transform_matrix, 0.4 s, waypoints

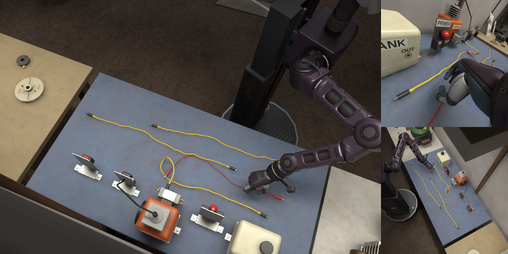R 205 -528 60, 22 -25 -94, -74 -67 1, 9, tips 15 24 90, 15 55 92, 6 37 62, -8 34 55, -18 33 50. Base. Camera 180 -891 1197, -27 32 -91, 74 68 2
matrix: 0.631 -0.745 0.217 0.205 -0.700 -0.667 -0.254 -0.528 0.334 0.008 -0.942 0.060; gripper: 0.009; thumb: 0.015 0.024 0.090; index: 0.015 0.055 0.092; middle: 0.006 0.037 0.062; ring: -0.008 0.034 0.055; little: -0.018 0.033 0.050
base: 0.000 0.000 0.000

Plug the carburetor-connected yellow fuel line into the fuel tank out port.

matrix: 0.877 -0.367 0.311 0.213 -0.345 -0.930 -0.125 -0.544 0.335 0.003 -0.942 0.068; gripper: 0.010; index: 0.015 0.054 0.092
